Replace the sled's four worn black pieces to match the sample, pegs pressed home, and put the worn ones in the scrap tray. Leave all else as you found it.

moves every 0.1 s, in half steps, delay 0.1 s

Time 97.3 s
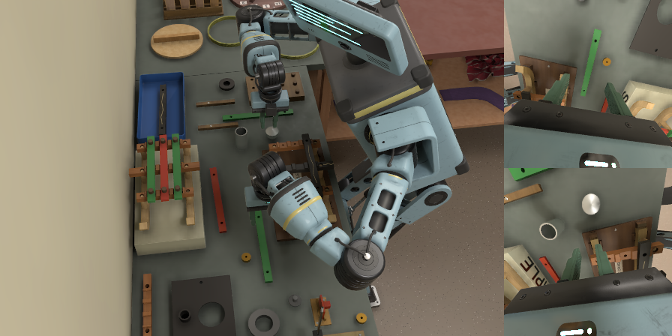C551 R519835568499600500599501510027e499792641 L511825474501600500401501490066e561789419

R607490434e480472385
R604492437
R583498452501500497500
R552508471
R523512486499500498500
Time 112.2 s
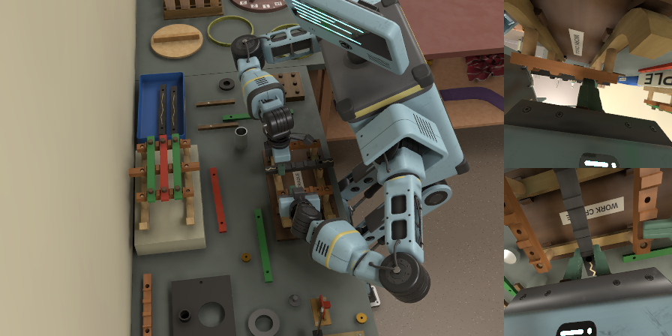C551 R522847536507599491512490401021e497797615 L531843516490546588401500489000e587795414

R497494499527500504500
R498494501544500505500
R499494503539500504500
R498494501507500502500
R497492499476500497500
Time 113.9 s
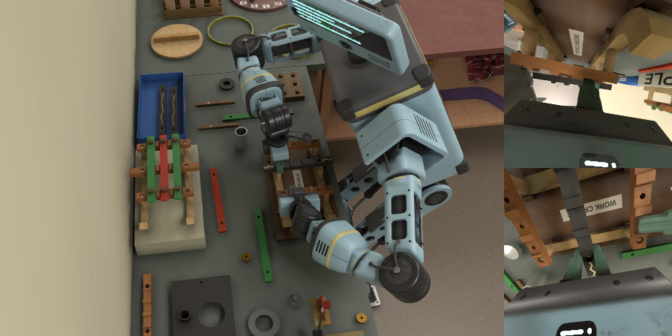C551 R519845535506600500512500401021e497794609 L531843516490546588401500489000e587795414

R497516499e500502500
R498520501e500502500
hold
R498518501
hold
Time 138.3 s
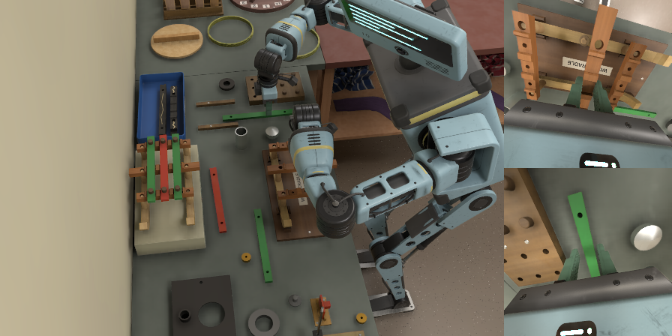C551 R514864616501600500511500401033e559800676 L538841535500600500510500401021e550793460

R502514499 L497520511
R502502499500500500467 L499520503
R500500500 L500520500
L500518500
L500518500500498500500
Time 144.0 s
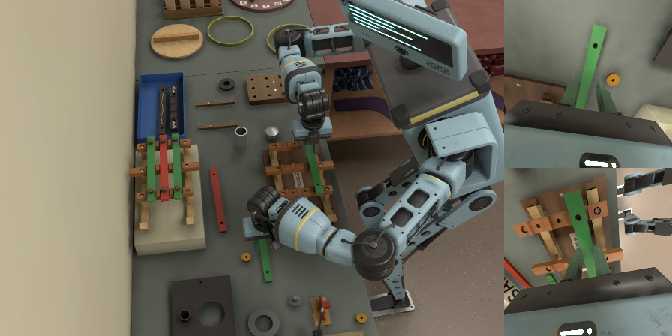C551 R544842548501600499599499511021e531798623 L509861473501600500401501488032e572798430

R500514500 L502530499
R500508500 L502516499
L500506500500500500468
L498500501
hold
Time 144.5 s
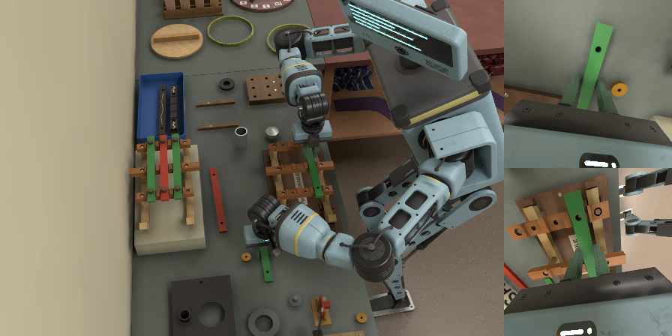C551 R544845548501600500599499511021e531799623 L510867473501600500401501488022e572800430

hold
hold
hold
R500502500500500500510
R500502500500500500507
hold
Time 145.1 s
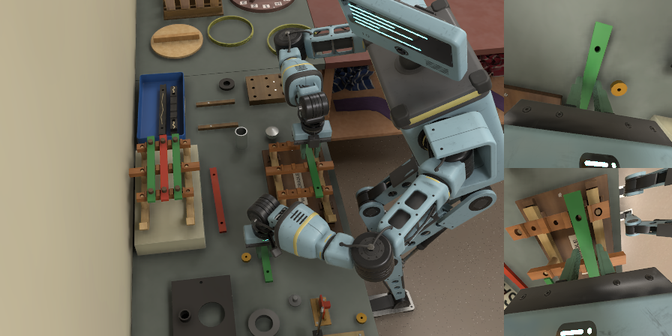C551 R544845548501600500599499511028e531799623 L510867473501600500401501488021e572800430

hold
hold
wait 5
R500480500 L500482500e499486496
R500462506500500500497 L500462500e498476494
R495456537 L500434500
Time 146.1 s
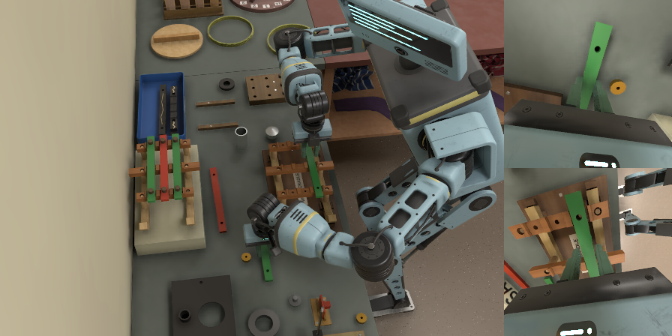C551 R544841548501600499599499511025e531797623 L509863473501600500401501488021e572797430

R486460574 L501412504
R479476605e520480609 L504394513
R477492623e537486629 L511392528
R476500628e552494630 L523420564
R478500627e564492627 L533454596
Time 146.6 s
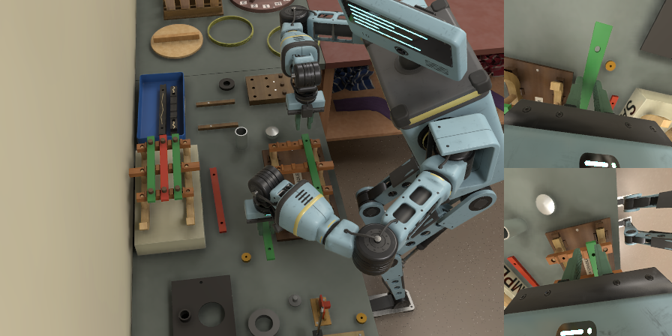C551 R539835576501600499599499511025e539792653 L512838480500600500401500488021e570787430

R478502629e577488620 L541482613
R476500629 L540494617
R476500628 L542502619
R476502628 L542504617e453502563
R476502628 L541500613e454496567
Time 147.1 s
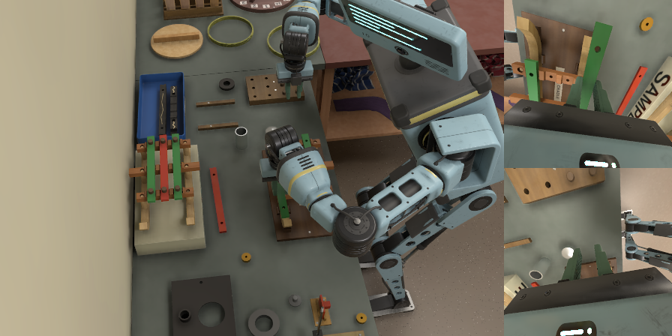C551 R533835612501600499599499511025e563789682 L524836512501600499401501488021e558788444

R478508622 L537500603
R482540602 L525514570
R486570574 L510524532
R491568538 L503518510
R497548511 L501506502
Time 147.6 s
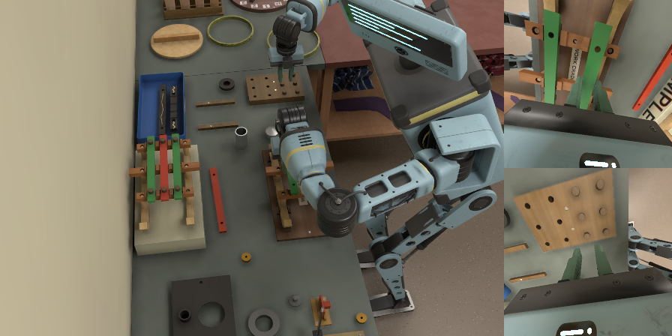C551 R529847636501600499599499511025e581788692 L530839528501600500401501488021e552790455

R500526500 L500500500500502500500
hold
hold
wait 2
R501512502 L500510500
R501524502 L500520500
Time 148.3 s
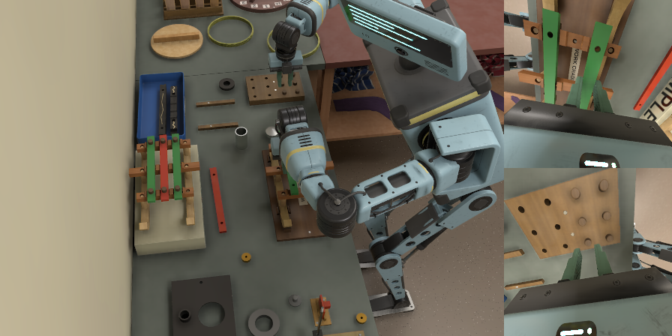C551 R529850636501600499599499511025e580789692 L530839528501600500401501488021e552790455

R501534502 L499524498500502500500
R500536500 L499520498
R500532500 L500518500
R500522500 L500514500
R500512500
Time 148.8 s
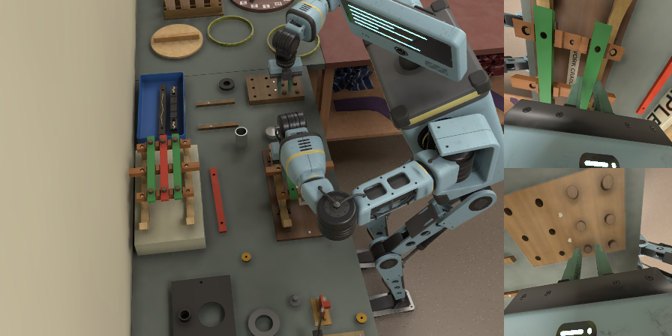C551 R529859636501600499599499511025e580791692 L529845528501600499401501489021e553793455

R500504500500500500475
hold
hold
hold
hold
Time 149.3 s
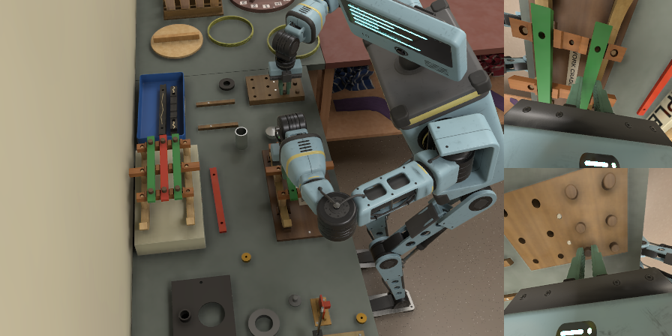C551 R529860637501600499599499511013e580791692 L529845528501600500401501489021e553793455

hold
L500500500500500500510
L500500500500500500507
hold
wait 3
L500482500
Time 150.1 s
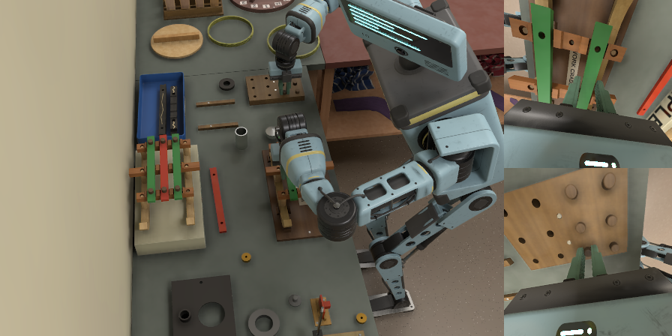C551 R529860636501600499599499511013e580791692 L529845528501600500401501489028e553793455

L494464500500500500505
L466456492500498500500
L432460484
L402476477500498500500e492478515
L384492472501496502500e488484527
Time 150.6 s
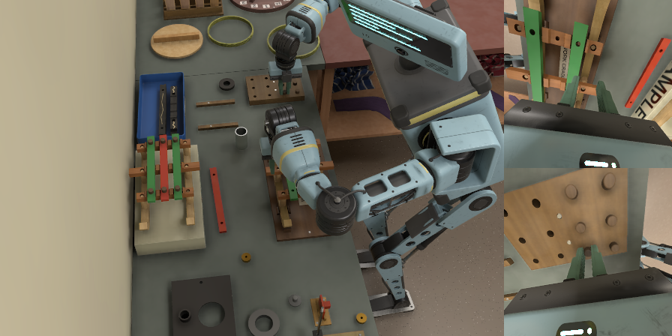C551 R529860637501600499599499511013e580791691 L516836525501600500401501488033e551787457

L377500470501496502500e483488539
L379502472e480490550
L393506474499498503500e480492557
L409510477499496503500e483490558
L418520480e483494566
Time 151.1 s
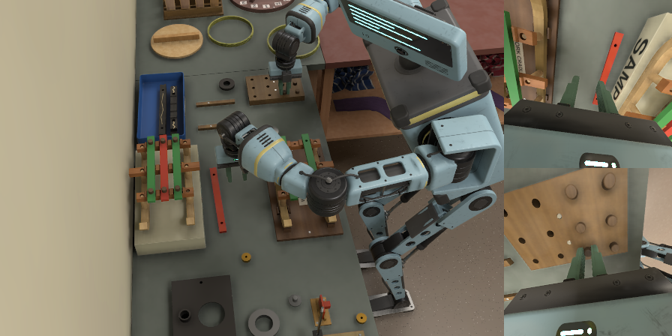C551 R529860637501600499599499511013e580791691 L485837518501600500401501485033e546785471

L432552484e488514567
L450580489499498503500
L473574494
L491550499
L499526498
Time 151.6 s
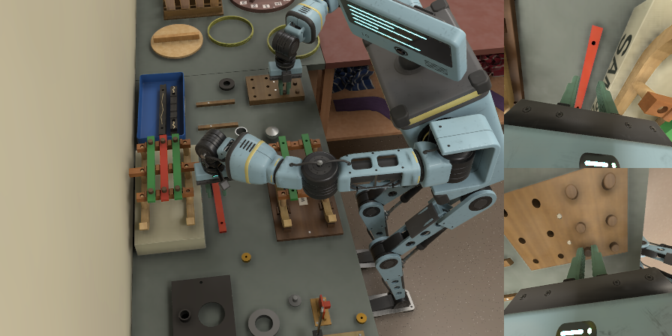C551 R529860636501600499599499511013e580791691 L474852515500600500401500484033e544791484

L500508500
hold
hold
hold
L500504500
L502516499
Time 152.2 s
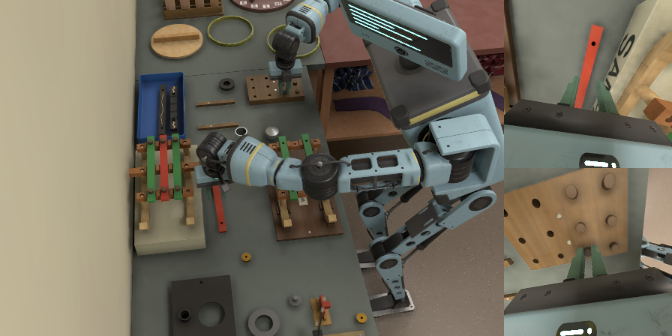C551 R529860637501600499599499511013e580791692 L474853515500600500401500484033e545791484

L504532499
L506548498
L504556499500502500500
L502548499
L500530500
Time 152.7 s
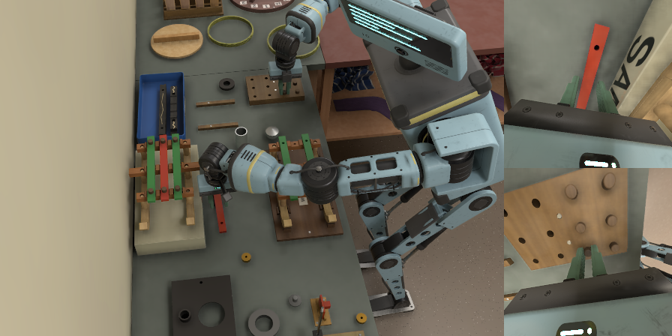C551 R529860636501600499599499511013e580791691 L475865515500600500401500485033e545798486

L500514500
L498504501500500500467
hold
hold
hold
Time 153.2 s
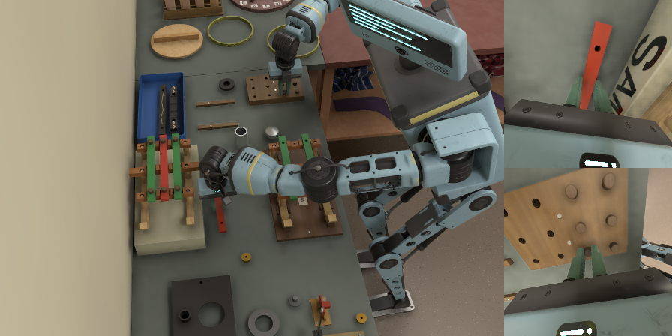C551 R529860636501600499599499511013e580791692 L475867515500600500401500485021e546798487

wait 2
L500484500
L500466500
L500442500
L502422499e496456474
L507402502e497444470
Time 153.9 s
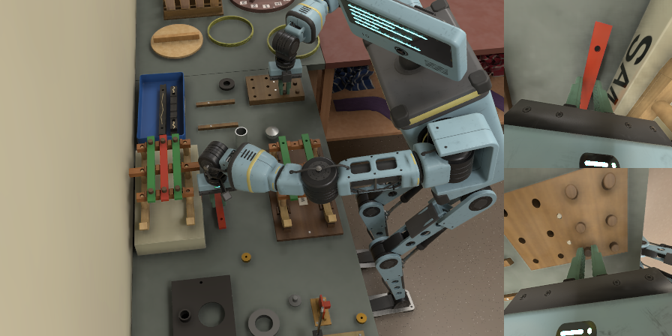C551 R529860636501600499599499511013e580791692 L475858515500600500401500485021e545792483

L518396503
L541418510
L564448515
L581470518501502497500
L597486521e517498436
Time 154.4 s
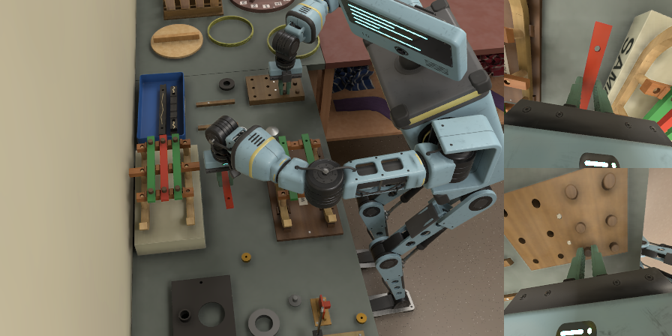C551 R529860636501600499599499511013e580791691 L486836517499600499401499485021e547784468

L609500526501502497500e520502439
L614504527502504499500
L616504528
L616502528499502498500
L614502528499504496500e509504482
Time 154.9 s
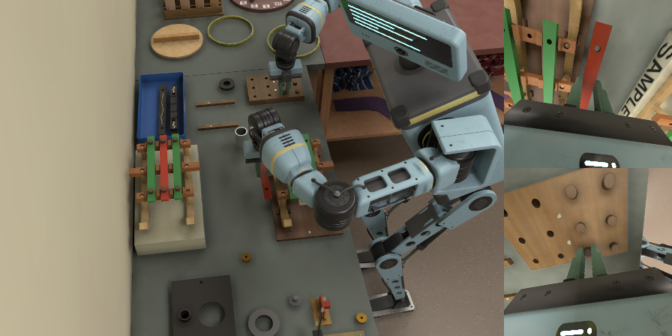C551 R529860636501600499599499511013e580791692 L516835524499600500401499487021e552786455

L609504526e505502490
L591510521501502497500
L554520512
L523522507
L508514504
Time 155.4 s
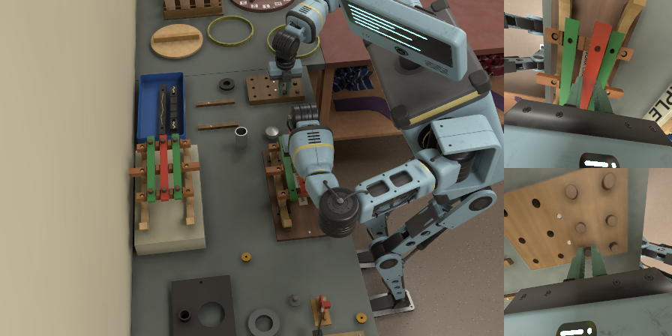C551 R529860636501600499599499511013e580791692 L538838529500600500401500489021e553788453

hold
hold
hold
hold
L500512500
L500522500
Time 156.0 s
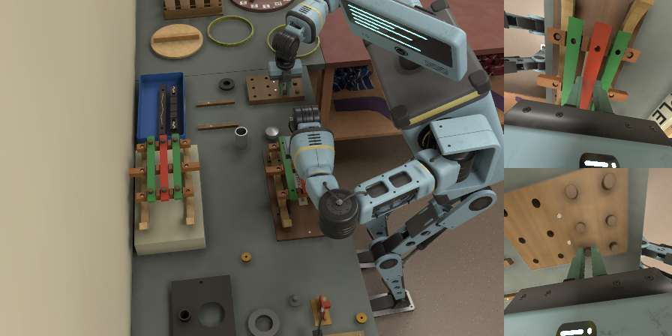C551 R529860636501600499599499511013e580791692 L539840529501600500401501489021e553789453

L500522500
L500520500
L500518500
L500514500
hold
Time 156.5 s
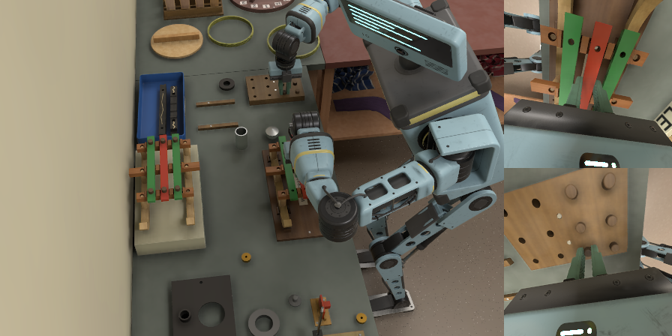C551 R529860636501600499599499511013e580791692 L539845529501600500401501489021e553792453

hold
L500500500
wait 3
L500500500500500500510
L500500500500500500507
hold
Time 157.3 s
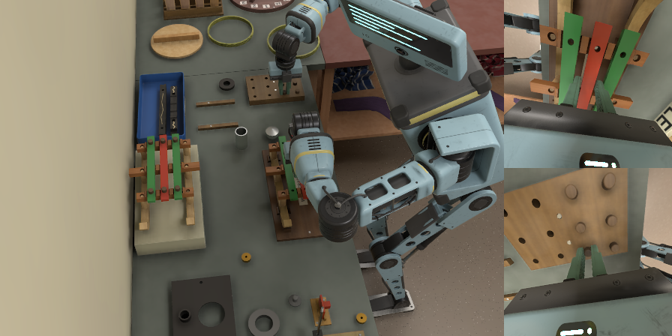C551 R529860636501600499599499511013e580791692 L539845529501600500401501489029e553792453

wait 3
R500484500 L500484500
R499464498 L500468494
R499440498 L497454465
R501424496 L495450432
R507418468 L492460402
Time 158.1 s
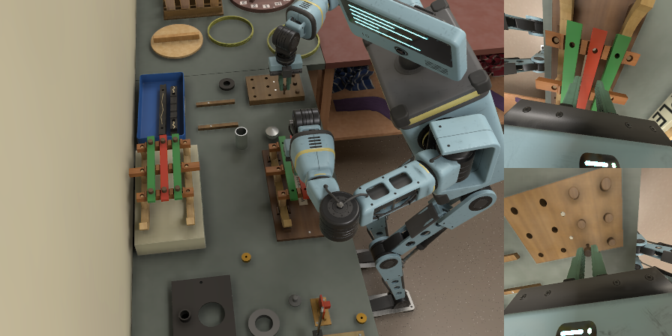C551 R529850636500600499599500511013e581788692 L538837524500600500401500489028e556787447

R513424437 L492474383
R517446408 L492480377e574484411
R521470388e412512448 L491482375e580482422
R523482381e403512434 L491482375e583488431
R524482379e403512422 L492482377e582490440
